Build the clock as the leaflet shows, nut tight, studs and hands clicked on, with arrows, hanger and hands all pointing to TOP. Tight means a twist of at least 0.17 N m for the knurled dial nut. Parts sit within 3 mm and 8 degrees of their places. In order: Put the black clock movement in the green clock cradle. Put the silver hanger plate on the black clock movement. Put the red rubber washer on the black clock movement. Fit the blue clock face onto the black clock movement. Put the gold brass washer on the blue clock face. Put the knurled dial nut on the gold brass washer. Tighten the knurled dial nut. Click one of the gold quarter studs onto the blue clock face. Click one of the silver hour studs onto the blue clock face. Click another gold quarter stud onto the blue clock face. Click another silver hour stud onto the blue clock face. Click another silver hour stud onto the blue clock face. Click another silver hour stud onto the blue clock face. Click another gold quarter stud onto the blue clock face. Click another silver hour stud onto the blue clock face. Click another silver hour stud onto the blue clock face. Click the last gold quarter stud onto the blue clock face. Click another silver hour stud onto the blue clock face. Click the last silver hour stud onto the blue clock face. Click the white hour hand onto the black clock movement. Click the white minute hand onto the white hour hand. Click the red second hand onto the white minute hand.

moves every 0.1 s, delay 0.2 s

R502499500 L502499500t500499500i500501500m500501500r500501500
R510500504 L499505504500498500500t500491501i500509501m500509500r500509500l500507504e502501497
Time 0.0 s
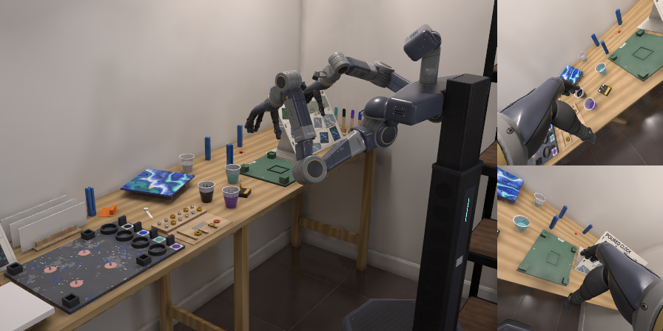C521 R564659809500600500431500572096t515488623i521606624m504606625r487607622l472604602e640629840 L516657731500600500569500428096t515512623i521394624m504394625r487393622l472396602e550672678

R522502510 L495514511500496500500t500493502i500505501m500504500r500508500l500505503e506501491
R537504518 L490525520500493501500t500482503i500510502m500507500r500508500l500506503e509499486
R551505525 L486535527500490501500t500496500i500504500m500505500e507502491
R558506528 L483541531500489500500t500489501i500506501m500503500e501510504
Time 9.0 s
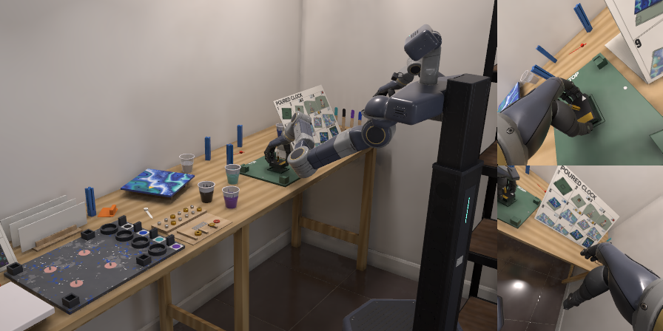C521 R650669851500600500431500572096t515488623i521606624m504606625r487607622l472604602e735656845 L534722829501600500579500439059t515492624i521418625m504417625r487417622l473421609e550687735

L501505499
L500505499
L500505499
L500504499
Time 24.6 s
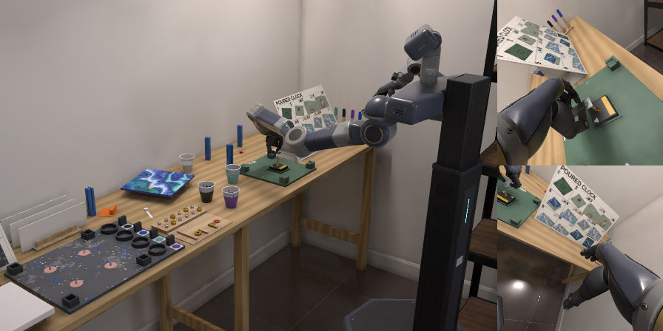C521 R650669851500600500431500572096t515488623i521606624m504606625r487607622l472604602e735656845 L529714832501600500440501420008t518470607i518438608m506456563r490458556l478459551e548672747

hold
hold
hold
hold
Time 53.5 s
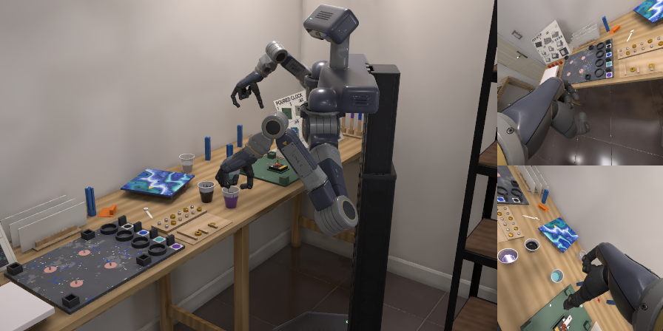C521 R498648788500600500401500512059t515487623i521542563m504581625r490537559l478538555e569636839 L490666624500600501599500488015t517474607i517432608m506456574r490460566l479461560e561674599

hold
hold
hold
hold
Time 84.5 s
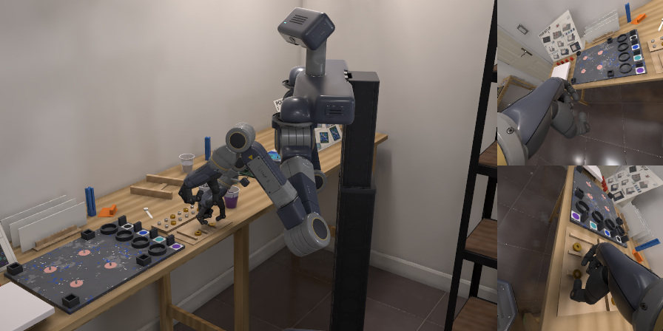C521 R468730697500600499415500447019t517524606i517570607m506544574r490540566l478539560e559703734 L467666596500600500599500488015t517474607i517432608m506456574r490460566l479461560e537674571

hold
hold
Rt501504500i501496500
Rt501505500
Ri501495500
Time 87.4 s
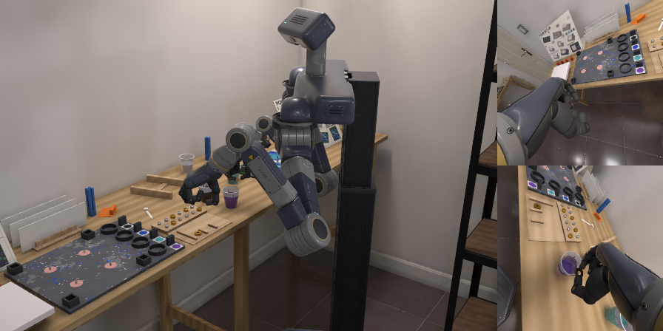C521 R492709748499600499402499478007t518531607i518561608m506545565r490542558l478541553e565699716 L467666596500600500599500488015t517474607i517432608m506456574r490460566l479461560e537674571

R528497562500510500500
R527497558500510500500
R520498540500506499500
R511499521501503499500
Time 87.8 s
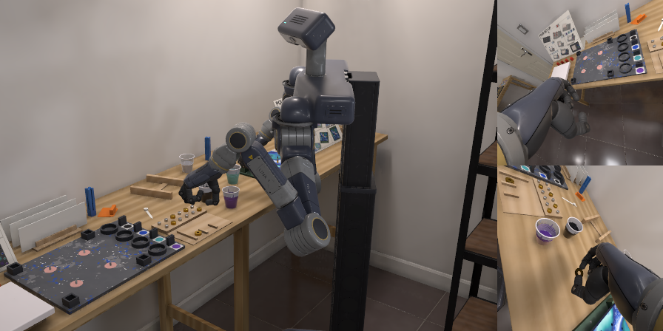C521 R504708775499600499400499493007t518531607i518561608m506545565r490543558l478541553e550704725 L467666596500600500599500488015t517474607i517432608m506456574r490460566l479461560e537674571

R506499513501502500500t499502499
R505499511500502500500t499501499i501497498m500500501r500499500e503500511
R506499511500502499500m500499502r500499501l501499501e507500511
R508499513500503499500m500499503r500499502l501499502e507500511
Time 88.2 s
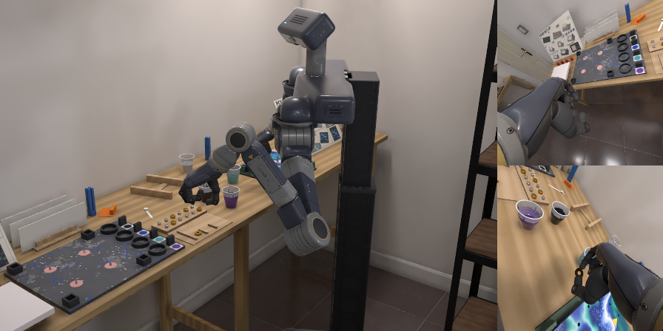C521 R510707787499600500400499499007t518531607i518561608m506545565r490543558l478541553e544704734 L467666597500600500599500488015t517474607i517432608m506456574r490460566l479461560e537674571

R508499514e505500511
R507500512500502500500e503500510
R506499511e503499509
R506499511500502500500
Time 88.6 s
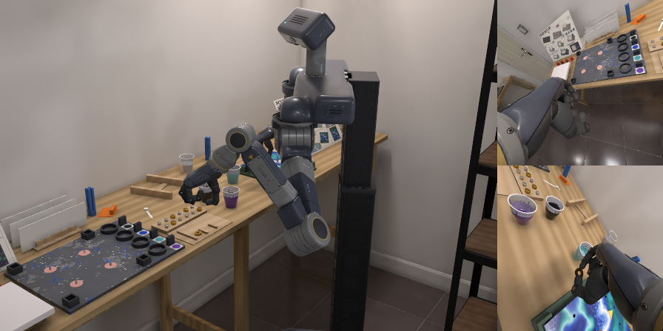C521 R512707792500600499400500502006t518531607i518561608m506544567r490541560l479540554e546704739 L467666597500600500599500488015t517474607i517432608m506456574r490460566l479461560e537674571

R510499521500504500500
R519498540500506500500
R526496555500508501500
R529496560500510501500
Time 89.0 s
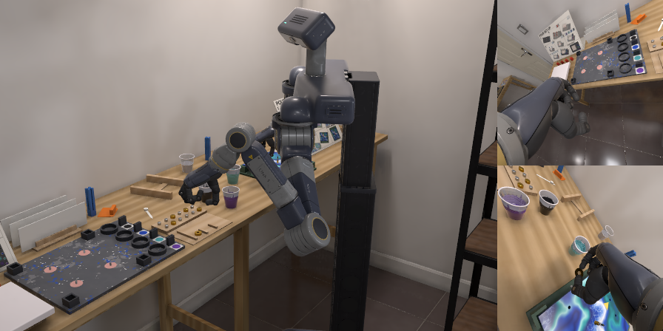C521 R515707798500600499400501506006t518531607i518561608m506544568r490541560l479540554e548704744 L467666596500600500599500488015t517474607i517432608m506456574r490460566l479461560e537674571

R526501554501510500500
R521511543501508499500t499502499i500496499
R515519529501506499500i500496498
R507522513501504500500m500500499r500500499l500500499
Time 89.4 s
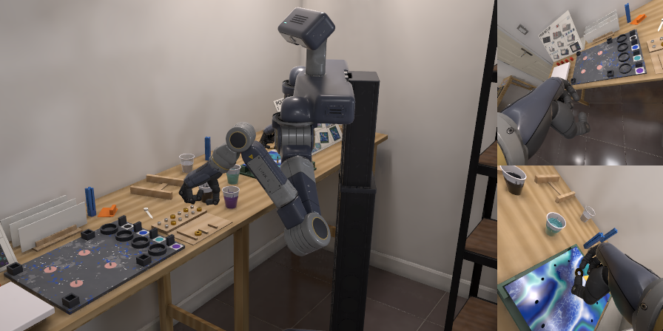C521 R525705820499600499402500518006t518531607i518561608m506544568r490541560l479540554e551700762 L467666597500600500599500488015t517474607i517432608m506456574r490460566l479461560e537674571

R502518503501503500500t499503498i501495497m500501498
R501509499i501496498r500501498l500501499
Rt499501499r500500499
Rm500500501r500500501l500500501
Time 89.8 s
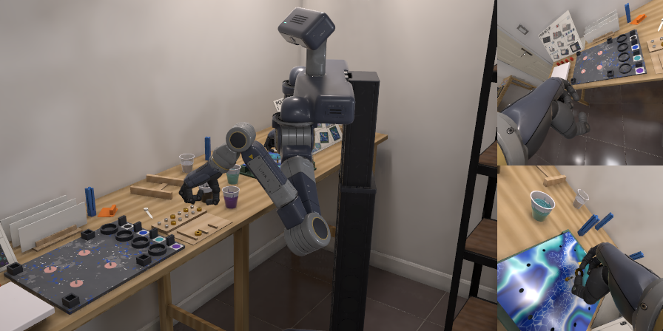C521 R530714831500600499404500527007t518531607i518561608m506544567r490541559l479540554e551699762 L467666597500600500599500488015t517474607i517432608m506456574r490460566l479461560e537674571

hold
Rm500499502
hold
R500500499
hold
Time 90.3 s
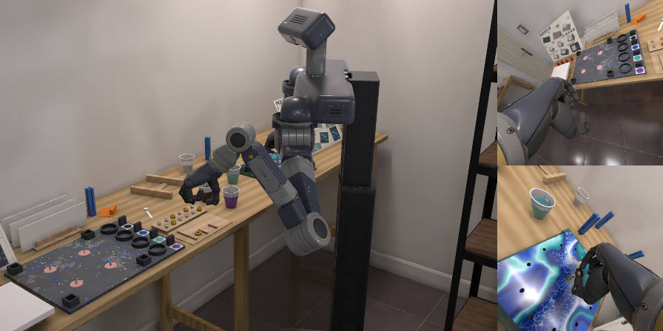C521 R530715831500600500404500527007t518531607i518561608m506544567r490542560l478540554e551700761 L467666597500600500599500488015t517474607i517432608m506456574r490460566l479461560e537674571

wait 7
R501500499
R503500498
R505499497
R506499496
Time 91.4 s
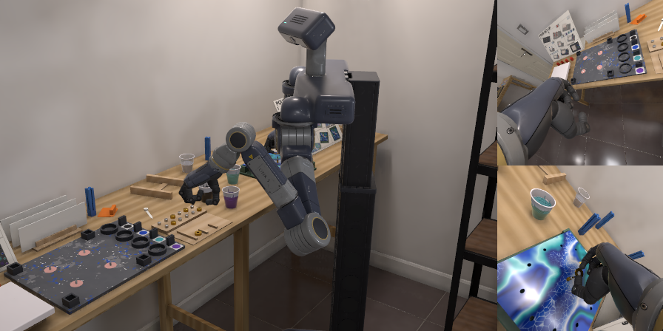C521 R530715830500600500404500527006t518531607i518561608m506544568r490542560l478540554e551700761 L467666597500600500599500488015t517474607i517432608m506456574r490460566l479461560e537674571

R504501497
R502503499
R501504500
R501505500
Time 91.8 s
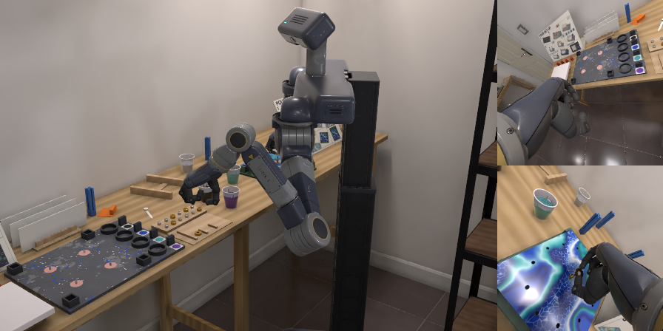C521 R532715829500600500404500527006t518531607i518561608m506544568r490542560l478540554e551700760 L467666597500600500599500488015t517474607i517432608m506456574r490460566l479461560e537674571

R500505500
R500505500
R501505500e495501498
R501505500
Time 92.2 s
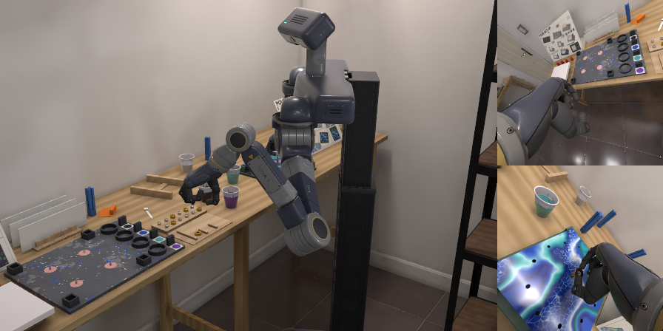C521 R532717829500600500404500527007t518531607i518561608m506544568r490542560l478540554e551700759 L467666597500600500599500488015t517474607i517432608m506456574r490460566l479461560e537674571

R500505500
R501505500
R501506499
R501506499
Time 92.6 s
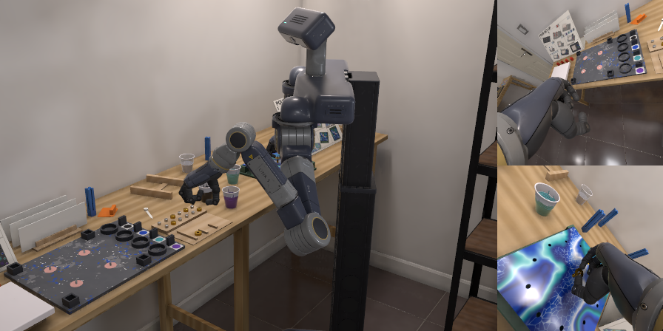C521 R532719829500600500404500527007t518531607i518561608m506544568r490542560l478540554e550701759 L467666597500600500599500488015t517474607i517432608m506456574r490460566l479461560e537674571

R501505500
R501505500
R501506500
R501505500
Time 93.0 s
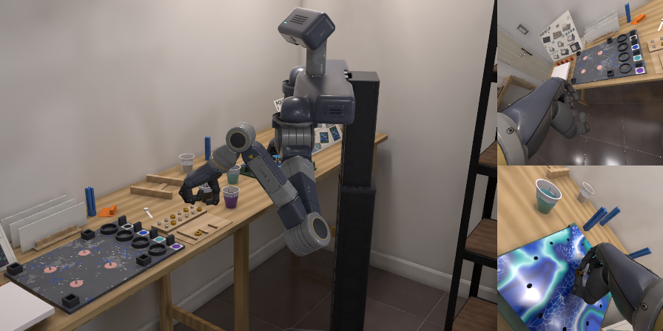C521 R532722829500600500404500527007t518531607i518561608m506544568r490542560l478540554e550701757 L467666597500600500599500488015t517474607i517432608m506456574r490460566l479461560e537674571

R501505500
R501504500
hold
hold
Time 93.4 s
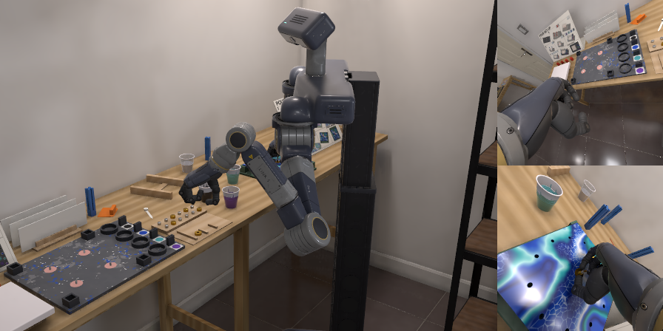C521 R532724829500600500404500527007t517531607i518561608m506544568r490542560l478540554e549701757 L467666597500600500599500488015t517474607i517432608m506456574r490460566l479461560e537674571

Rt500502499i500498499
Rt500501500i500499500
Rt500499500i500501500
Rt500497500i500502500
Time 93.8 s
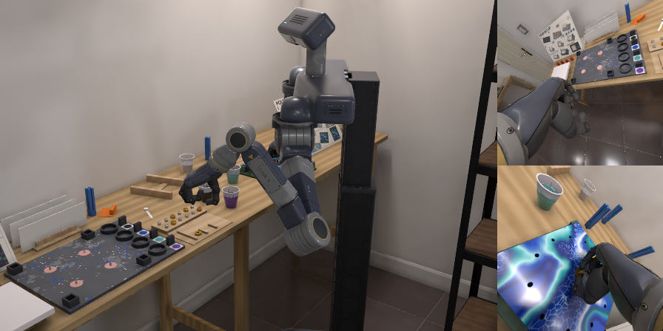C521 R532725829500600500404500527007t518531607i518561608m506544568r490542560l478540554e549701756 L467666597500600500599500488015t517474607i517432608m506456574r490460566l479461560e537674571

Rt500496501i500504500
R500500500t499494501i499507500m500500501r500500501l500500501
Rt499492501i499509500m500500504r500499503l500500502
Rt499492500m500500505r500499504
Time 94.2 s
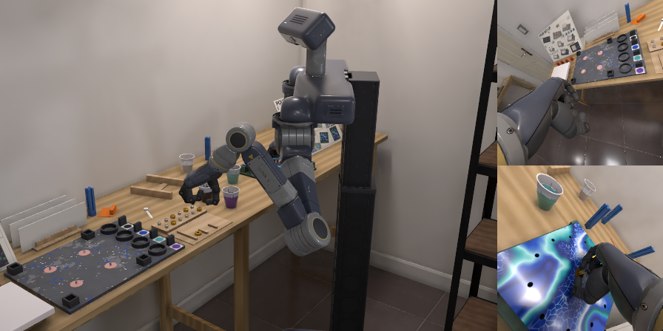C521 R532725829500600500404500527011t517528607i518564608m506544568r490542560l478540554e549701756 L467666597500600500599500488015t517474607i517432608m506456574r490460566l479461560e537674571

Rm500500504r500498503l500500502
Rt500497499m500500503r500500502
Rt500498499i499501500r500500502l500500502
Rt500501499e492500502
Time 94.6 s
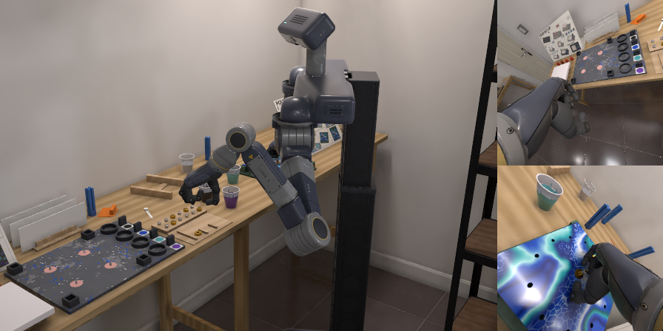C521 R532725829500600500404500527023t516520607i517572608m506543573r490540564l478540557e549701756 L467666597500600500599500488015t517474607i517432608m506456574r490460566l479461560e537674571

R501500500i499501500e486500503
Rt500502500i500501500l501499501e484499503
Re484499503
Re484498504
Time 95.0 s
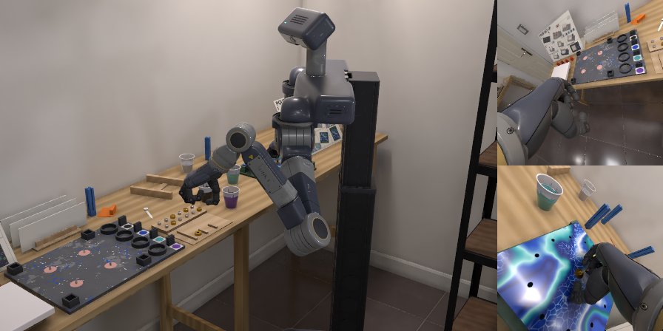C521 R532725829500600500404500527023t516520606i517572608m506543574r490540566l478540558e546701757 L467666597500600500599500488015t517474607i517432608m506456574r490460566l479461560e537674571

Re483498504
Re483497505
Re483496505
Re482495505
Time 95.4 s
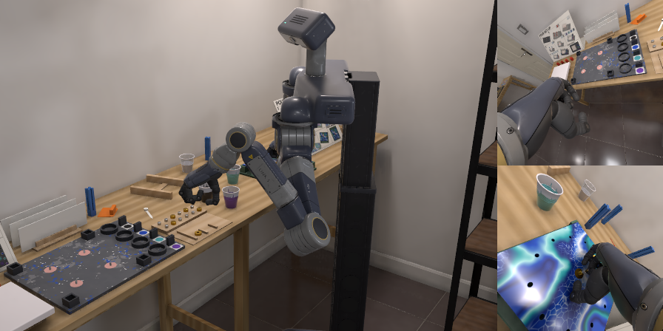C521 R532725829500600500404500527023t516521606i517573608m506543574r490540566l479539559e539701758 L467666597500600500599500488015t517474607i517432608m506456574r490460566l479461560e537674571

Re481494506
Re480493507
Re479492508
Ri500499500e478490509
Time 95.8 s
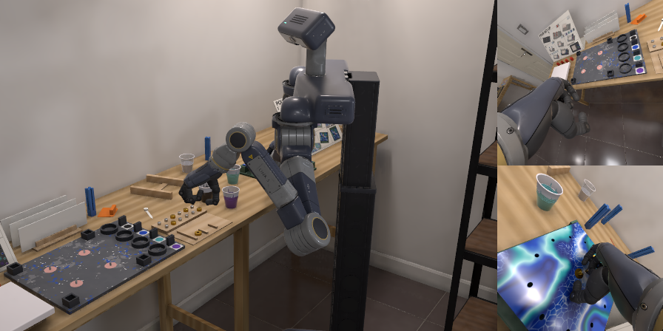C521 R532725829500600500404500527023t516521606i517573608m506543574r490540566l479539559e531699761 L467666597500600500599500488015t517474607i517432608m506456574r490460566l479461560e537674571

Re478488510
Re478487510
Re478485511
Re478483512
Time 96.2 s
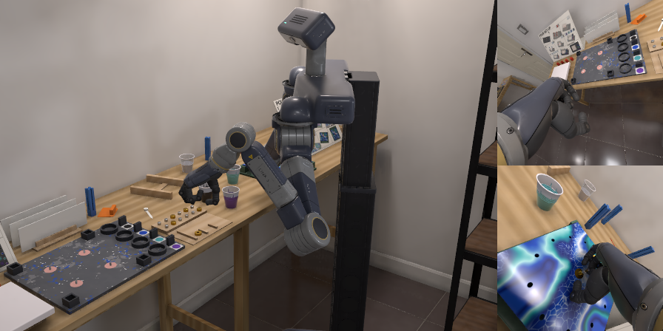C521 R532725829500600500404500527022t516521606i517572607m506543574r490540566l479539559e521694765 L467666597500600500599500488015t517474607i517432608m506456574r490460566l479461560e537674571

Ri500501500e478481513
Re479480514
Re481478515
Re482476515
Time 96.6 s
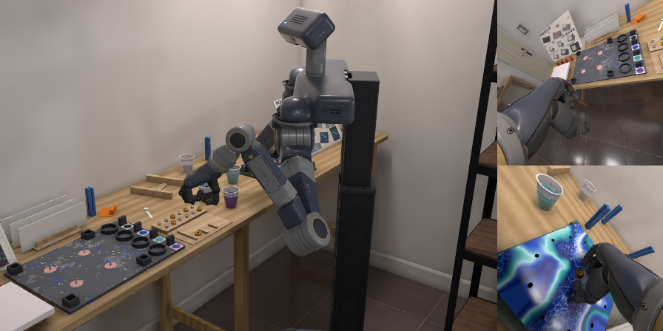C521 R532725829500600500404500527022t516521606i517572607m506543574r490540566l479539559e511687770 L467666597500600500599500488015t517474607i517432608m506456574r490460566l479461560e537674571

Re484474515
Re486472516
Re487471516
Re489470517
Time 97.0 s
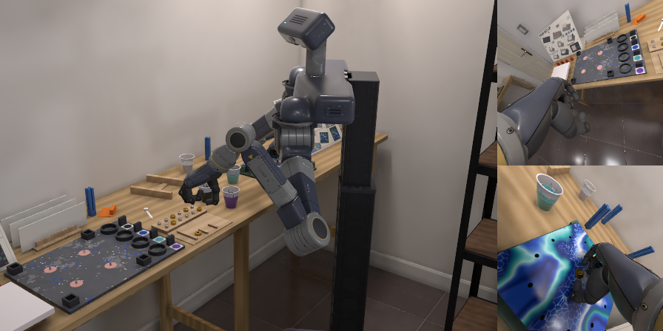C521 R532725829500600500404500527022t516521606i517573607m506543574r490540566l479539559e503676776 L467666597500600500599500488015t517474607i517432608m506456574r490460566l479461560e537674571

Re492469517
Ri500500501e495468517
Re497467516
R501490500e497472511
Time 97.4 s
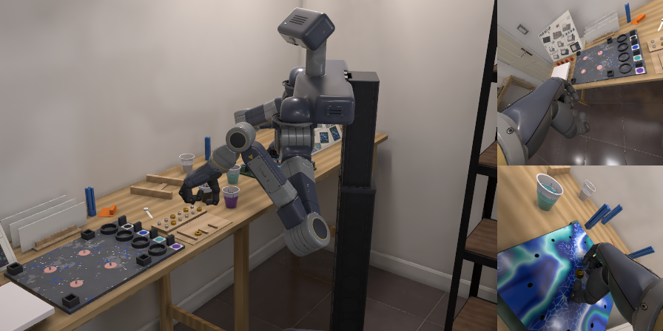C521 R532725829500600500404500527022t516521606i517573607m506543574r490540566l479539559e499663784 L467666597500600500599500488015t517474607i517432608m506456574r490460566l479461560e537674571

R501477499e496480505
R496470490500494500500e491482499
R488470476500486500500e485482492
R481479461500480500500e478474486
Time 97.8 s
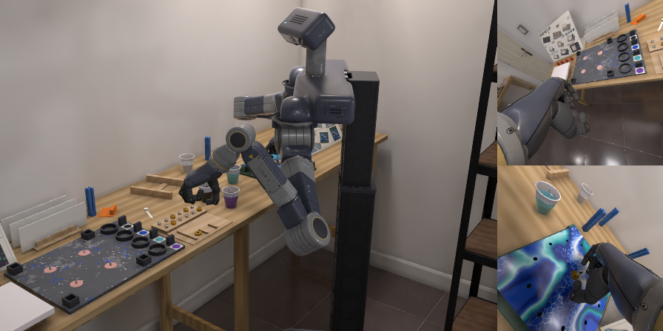C521 R532719828500600500403500526022t516521606i517573608m506543574r490540566l479539559e497651789 L467666597500600500599500488015t517474607i517432608m506456574r490460566l479461560e537674571

R475491450499476500500e475476479
R472498445499475500500e474480472
R472500444499475500500e473487464
R473500444499474500500e473497455
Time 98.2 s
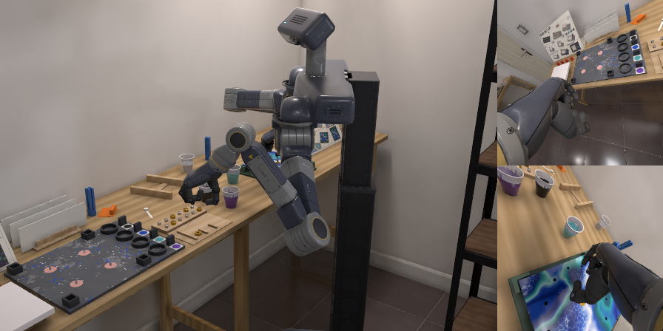C521 R522711810500600500400500494022t516521606i517573608m506543574r490540566l479539559e488641783 L467666597500600500599500488015t517474607i517432608m506456574r490460566l479461560e537674571

R473500444499474501500e474502447
R472501444499474501500e477499441
R473501445500475500500e482496435
R473500445500475500500e488494429
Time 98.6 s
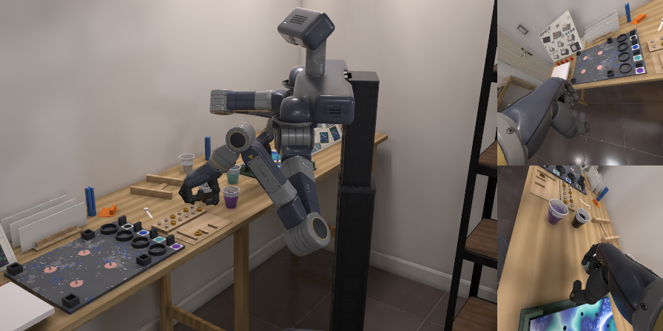C521 R509711786500600500410500457022t516521606i517573608m506543574r490540566l479539559e476638763 L467666597500600500599500488015t517474607i517432608m506456574r490460566l479461560e537674571

R473499444499475500500e496489428
R473500445499475500500e504486428
R473500446499475501500e511484428
R473500446499475501500e519486430
